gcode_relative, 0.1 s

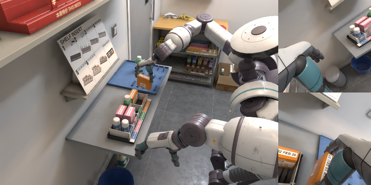R 714 -171 159, 1 1 -100, 96 -28 1, 98, tips 21 -1 154, 30 118 156, 6 118 154. L 439 505 262, 0 0 -100, -100 0 0, 119, tips 22 14 152, 30 -130 154, 6 -130 154. Base. Camera 342 1014 972, 26 -75 -61, -95 -33 0

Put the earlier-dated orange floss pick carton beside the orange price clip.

T1 G91 G1 X-13.5 Y6.8 Z2.6 A-0.1 B-0.2 C-4.0 S83.5
